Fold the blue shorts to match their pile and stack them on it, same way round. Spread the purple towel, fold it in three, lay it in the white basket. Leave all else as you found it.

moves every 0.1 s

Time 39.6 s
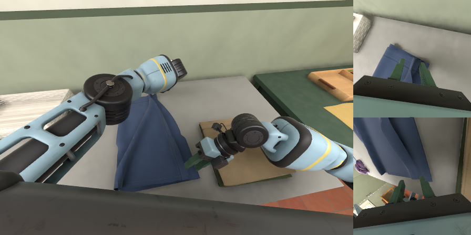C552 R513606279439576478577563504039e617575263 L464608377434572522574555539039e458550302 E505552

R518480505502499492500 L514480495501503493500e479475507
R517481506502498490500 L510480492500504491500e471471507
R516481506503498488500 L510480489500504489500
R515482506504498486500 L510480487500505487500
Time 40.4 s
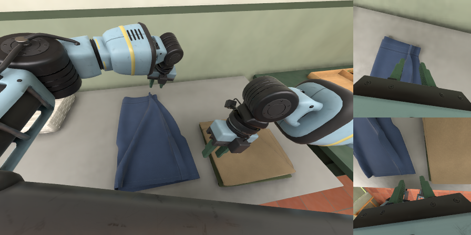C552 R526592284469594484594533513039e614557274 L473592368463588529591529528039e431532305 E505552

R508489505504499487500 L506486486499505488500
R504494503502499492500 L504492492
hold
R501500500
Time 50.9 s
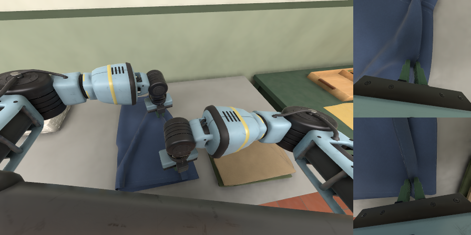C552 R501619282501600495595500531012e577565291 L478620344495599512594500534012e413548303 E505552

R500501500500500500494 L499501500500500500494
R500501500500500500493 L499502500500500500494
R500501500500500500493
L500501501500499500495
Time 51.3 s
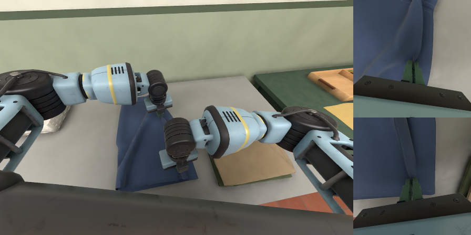C552 R501619282501600495595500531004e577565291 L478620344495599512594500534004e413548303 E505552

R500501500500500500495
hold
L499501500
hold
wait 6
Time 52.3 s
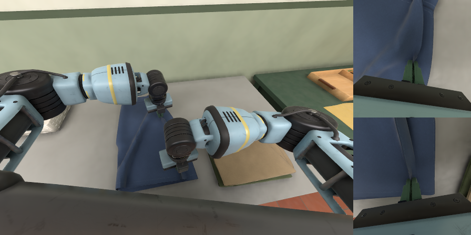C552 R501619282501600495595500531002e577565290 L478620344495599512594500535002e413548303 E505552

R501497500499500503500 L501497501499500503500
R503492501498501506500 L502493500498500505500
R506490501497501508500 L504490500497499507500
R507490500497501509500 L504490500496499509500
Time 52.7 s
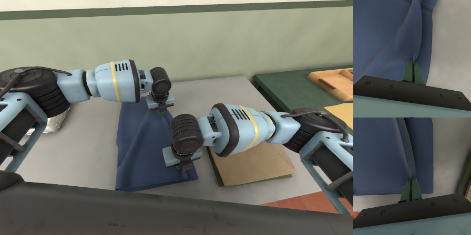C552 R502616282494600493595508530002e583565289 L479618344489599510593507535002e418547304 E505552

R507493500497502510500 L505492500496499510500
R508496501496502511500 L506495500496499511500
R509498501496501511500 L507498501496498511500
R510500500497501511500 L508500501496498511500
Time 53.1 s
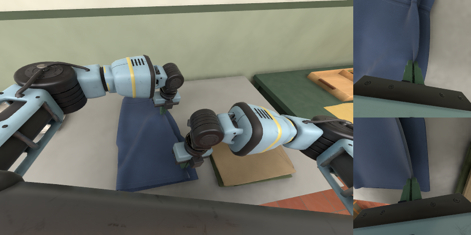C552 R506614283478597488593524527002e594568284 L482615344474596503590524536002e430545306 E505552

R511501500497502511500 L508501501496499511500
R511502501497502511500 L508502502496499511500
R511503500497502511500 L509503502496499510500
R510504500497502510500 L509503502497499509500
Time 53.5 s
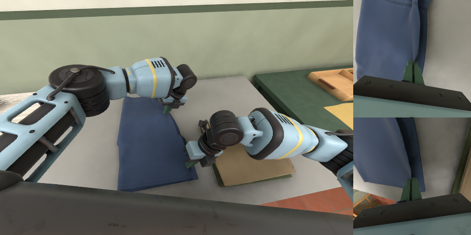C552 R511614283462591485588541523002e606572275 L485616345458591496585540535002e445547305 E505552

R509505501497502508500 L508503502498499508500
R508504501498501507500 L506504502498499507500
R505503501 L503503501
R502501500 L501500500500500502500
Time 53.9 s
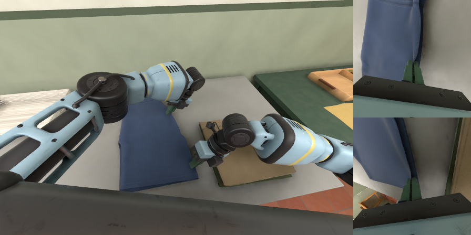C552 R514616283453587483584550520002e613574269 L488617345450586493580549535002e456550303 E505552

hold
L500500500
hold
R500500500500500500514 L501500500500500500514
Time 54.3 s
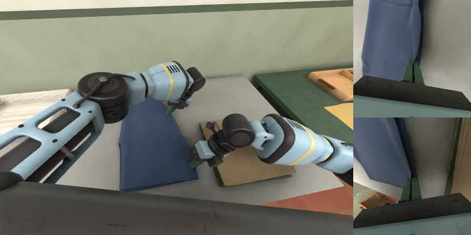C552 R514616283453587483584550520002e613574269 L488617345449586493579549535002e457550303 E505552

L500500500
hold
hold
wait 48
R501499500 L501499500
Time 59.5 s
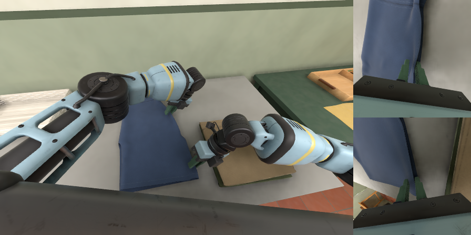C552 R514616283453587483584550520016e613574269 L488617345449586493579549535016e457550303 E505552

R504493500 L505493501500501499500
R508486500500498499509 L509486501500502498509
R510484501500497498500 L509483500501502498500
R510484501500497497508e503485504 L507484499501503497515e496486502
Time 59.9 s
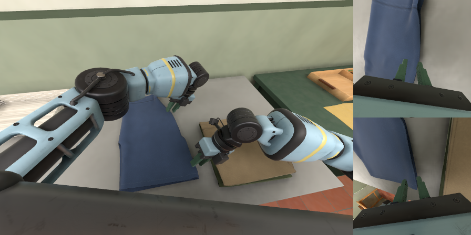C552 R517611283455587482585548522025e614571269 L491612346451587495581548534025e457548303 E505552

R509485501501496496500 L503485499501505496500
R507486502501495496506 L499485498500506495506
R507487502501495495500 L497485497500507494500
R508486503502494494505 L496485496500508493505
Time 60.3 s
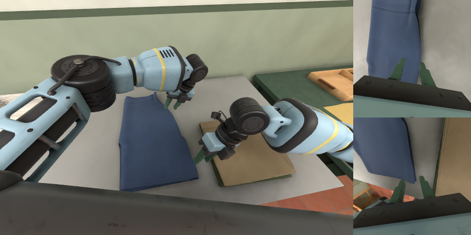C552 R520605284462590480586543528038e614565271 L491606345457591500587541526038e450542305 E505552

R508486503503493494500 L495484495499510492500
R507487504504492493505 L493484494499511491505
R507487504504491492500 L492485493499513490500
R507488505504490492504 L490485492499514490504
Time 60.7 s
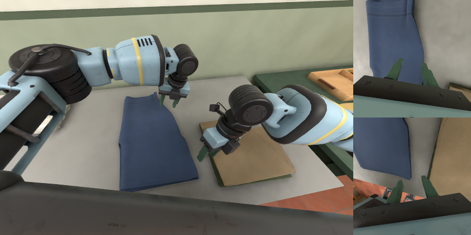C552 R524598286475595482585530543052e612559276 L488598342473596506596527508052e435537306 E505552

R507488505504489493500 L489486491498515490500e462490497
R506489506505488493503 L488487491498516491503
R505490507505488494500 L487488490498516492500
R504492506504488495505 L486490489498517493505
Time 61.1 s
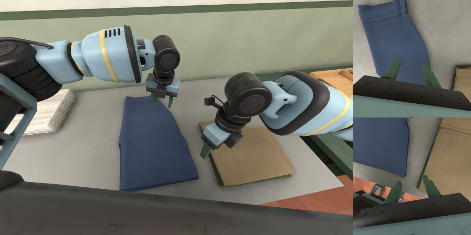C552 R526594288486598485580520557055e608554280 L483593338486599508598515487055e420534304 E505552

R503493506503488496500 L485492489498517494500
R501494507503488497504 L485494489498516496504
R499494508503488499500 L485495489498515498500
R498495508502487500504 L484496489499515499504
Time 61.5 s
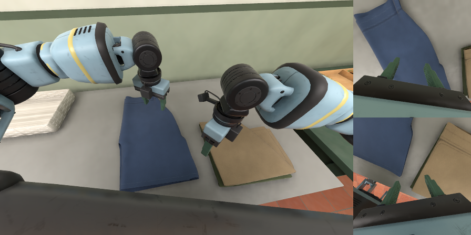C552 R527591291493599488568514572064e605551282 L477590333495600508592508463064e407534301 E505552

R496496509501487500500 L484497488499516500500
R494496510502487500504 L483497488499516500504
R493496511502486500500 L482497488498515500500e479496490
R492496513502486500504 L481498488498515500504
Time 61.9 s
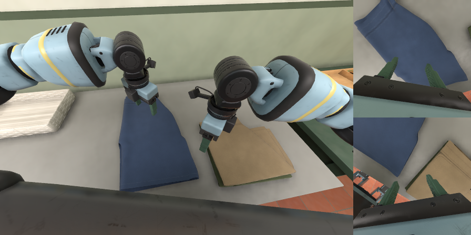C552 R525589295495599489552512585072e601550285 L469589328497600507581507442072e398534297 E505552

R491497514502486500500 L481498488498516500500
R490498514503486500503 L481498487498516500503
R488498515503487500500 L481498487498515500500
R488497516502487500503e483493508 L481499487498514500503
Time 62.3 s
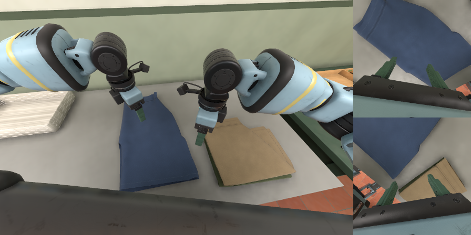C552 R519588302498600492531509595082e595549288 L460588322499600505563504422082e389534292 E505552

R487497516502486500500e485493507 L480499488499514500500
R486498516503486500500 L480498488499514500500
R486499516503487500500 L481498488498514500500
R486499517502487500505 L482499488498514500505
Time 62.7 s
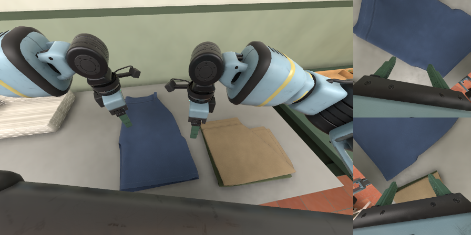C552 R513587309499600495511505599087e588547291 L451587316501600503544502410087e381535286 E505552

R486499516502488500500 L482500488498513501500
R486499515503488500500 L482500489498512501500
R486499514503489500500 L483500490499511500500
R486500513502490500500 L484500490499511500500
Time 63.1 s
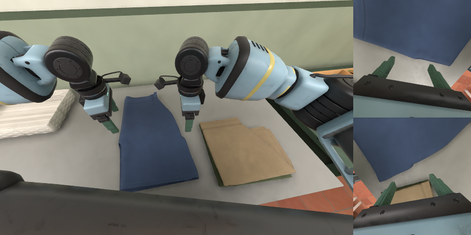C552 R507587316500600498493502600087e580545293 L444587312501600501527501404087e374536279 E505552

R487500512502490500500 L486500490499510501500
R489500512502491500503 L488500492499508501503
R494500507 L492500496499505500500
R498500502 L497500499
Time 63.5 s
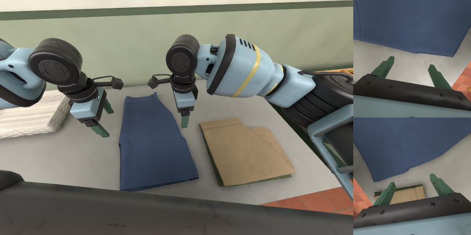C552 R504587320501600499483501599090e575545294 L439587309501600500517500401090e370537275 E505552

hold
hold
hold
hold
R495507499 L503507500
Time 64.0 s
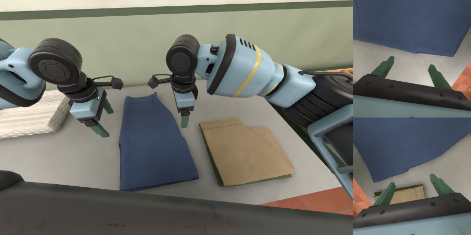C552 R504587320500600500483500599090e575545294 L439587309500600500517500402090e370537275 E505552

R491515499500499500503 L507515501500500501503e506501507
R489521499 L508520502
R488524498 L508522503
R488526498500500501500 L508526502
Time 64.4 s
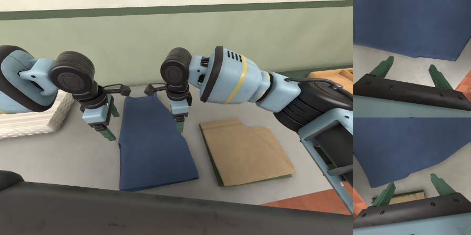C552 R499595319501600500483501598093e571549294 L443595309499600500517500402093e372539278 E505552

R490527499e495512499 L507528502
R493528499e495511499 L505529501
R495528499 L502529500
R497527499 L501528500
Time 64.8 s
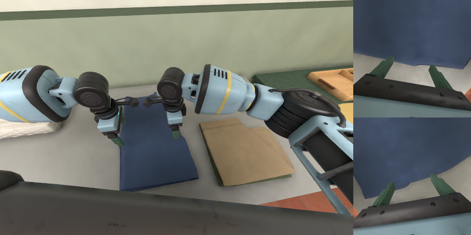C552 R496607319500600499483501598093e568555294 L445607310499600499517500401093e374544280 E505552

R498525499 L501526501
R499522500 L501522501
R499518500 L500519500
R500510500 L500511499
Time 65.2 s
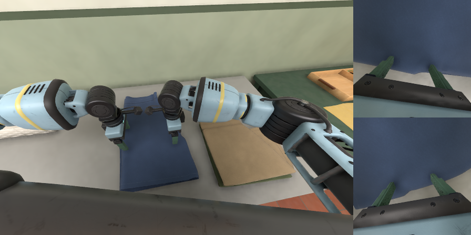C552 R495617319500600500483500598093e568560293 L445618310500600500517500402093e375549281 E505552

L500503500
L500500500
hold
hold
R500501500 L500501500
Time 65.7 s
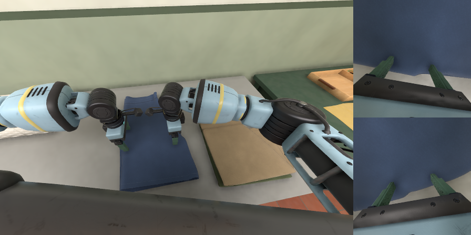C552 R495618319500600500482500598093e568561293 L445618310500600500517500401093e375549280 E505552

R500503500 L500503500
R500504500 L500504500
R499504500 L500504500
R500505499 L500504500
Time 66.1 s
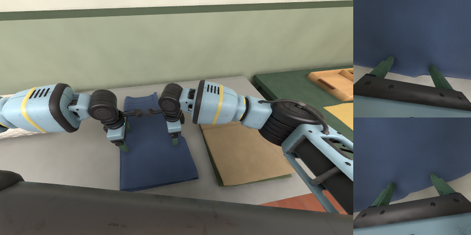C552 R495619319500600500483500598093e568561293 L445620310500600500517500401093e375550281 E505552

L500504500
R500504500 L500504501
L500504500
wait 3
L500503500
hold
hold
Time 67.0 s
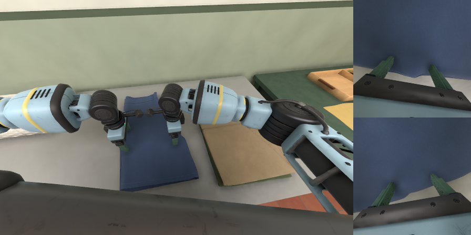C552 R495619319500600500482500598093e568561293 L445620310499600500517500401093e375550281 E505552

hold
R500504500500500500490 L500503500500500500490
L500504500
hold
hold
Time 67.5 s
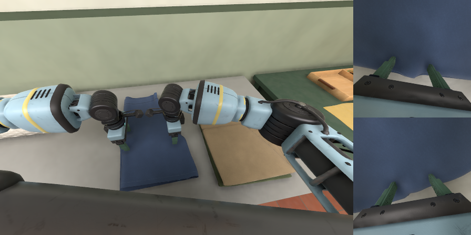C552 R495619319500600500482500598084e568561293 L445620310499600500517500401084e375550281 E505552

R500504500500500500490 L499503501500500500490
hold
hold
L499504500
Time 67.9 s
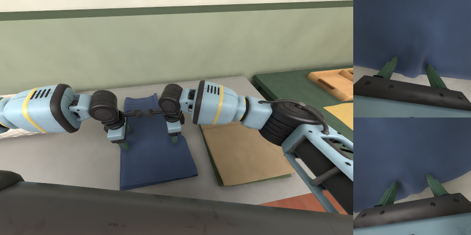C552 R495619319500600501482499598074e568561293 L445620310500600500517500401074e375550281 E505552

R500505500499500500490 L500504500500499500490
hold
R500504500500500500497 L499504501500500500497
hold
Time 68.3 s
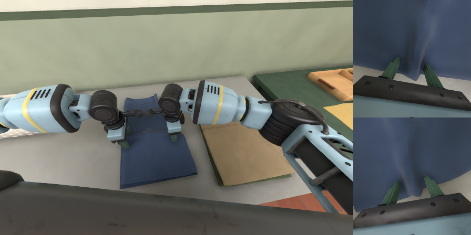C552 R495619319499600500482500598062e568561293 L445620310500600500517500402062e375550281 E505552

R501504500500500500490 L499503500500500500490
R501505500500500500490 L499504500500500500490
hold
R500504501
hold
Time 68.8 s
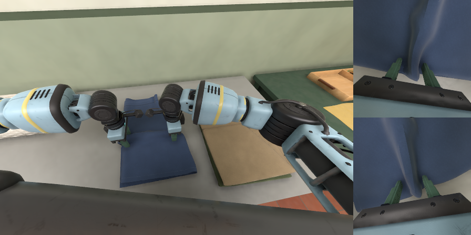C552 R495619319499600500482499598053e568562293 L445620310500600500517500402053e375550281 E505552

hold
R501504500500500499490 L499504500500500501490
hold
hold
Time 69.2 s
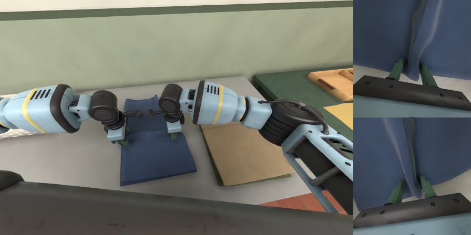C552 R495619319500600500482500598043e568561293 L445620310500600500517500401043e375550281 E505552

R500505501 L499503501
R500505501499500500490 L499504501500500500490
hold
R501504500500500500500
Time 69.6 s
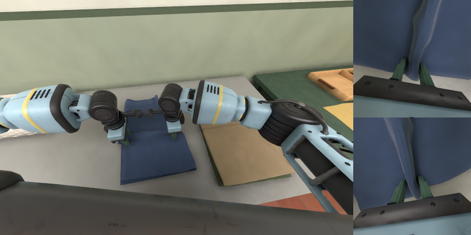C552 R495619319500600500482500598034e567561293 L445620310500600500517500401034e375550281 E505552

hold
R500505500500500500490 L499503500500499500490
hold
L499504500
R501504500
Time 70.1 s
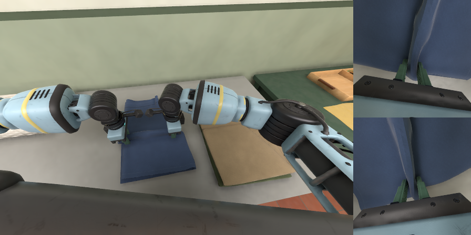C552 R495619319499600500482499598024e568561293 L445620310500600501518501402024e375550281 E505552

R501504500499500500490 L499504501499500500490
R500505500499500500490 L499504501499500500490
R500505500500500499492 L499504501500500501492
R500505500500500499492 L499504500500500501492
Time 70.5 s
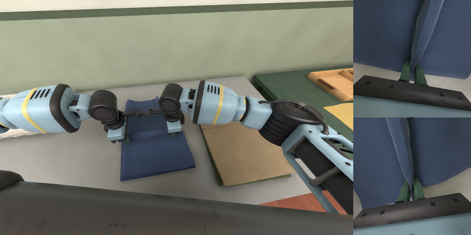C552 R495619319500600500482500598010e568561293 L445620310500600500518500402009e375550281 E505552

R501505500500500500495 L499504501500500500495
R501505500499500500495 L499504501500500500495
hold
R501504500
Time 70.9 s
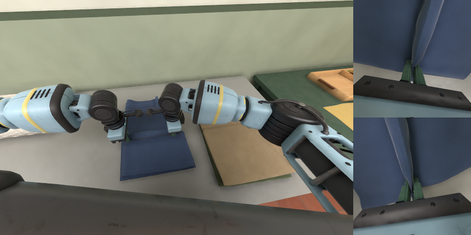C552 R495619319499600500482500598009e568561293 L445620310500600500518500402007e375550281 E505552

hold
R501505500
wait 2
R501496500 L498495501
R501487500 L498486501
R501479500 L499478500
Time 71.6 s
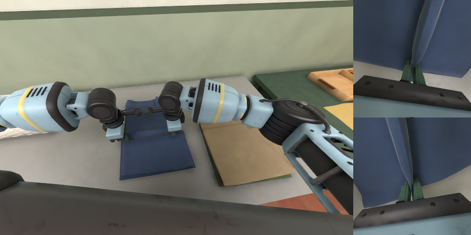C552 R495616319500600500482500598008e568560293 L445617310500600500518500402007e375549280 E505552

R500474500 L500474499
R500471500 L500470500
R500469500 L499469500
R501468500 L499468500
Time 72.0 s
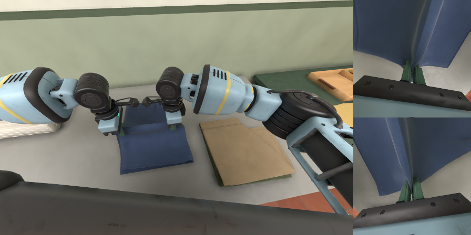C552 R495604319500600500482500598008e568554294 L445605310500600500518500402007e374544280 E505552

R501467500 L500467499e500484500
R500467500 L500467499e500484500
R500468500e498479502 L499468500e501485499
R500470500 L499470500
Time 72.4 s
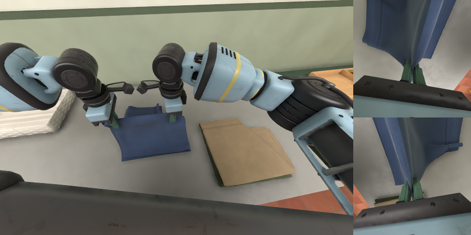C552 R495589318500600500482500598008e567546295 L445590310500600500518500402007e374538279 E505552

R501472501 L500472499
R501477501 L500476499
R501480500e499483500 L500480500
R500488500e499486500 L499489500
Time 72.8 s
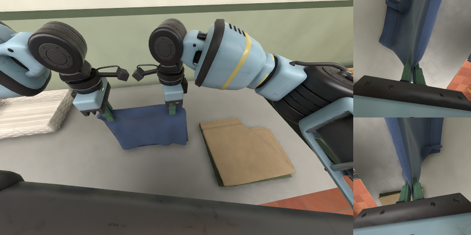C552 R495579319500600500482500598008e567540295 L445580310500600500518500402007e374534280 E505552

L499497500
hold
hold
L500500500
